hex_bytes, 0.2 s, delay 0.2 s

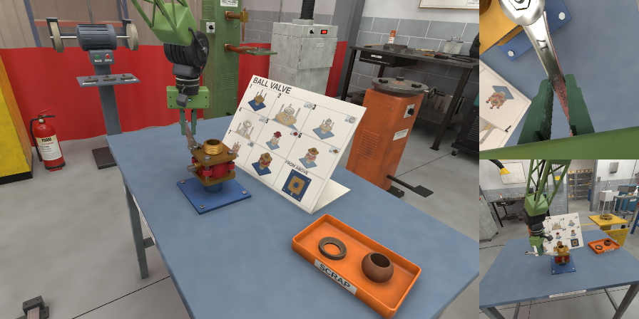R -136 337 760, -2 100 -1, -97 -3 -25, 18. Base. Camera 466, 2 48 88, 100 -5 0

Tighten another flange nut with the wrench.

8047D08008017FC891FEE800800800
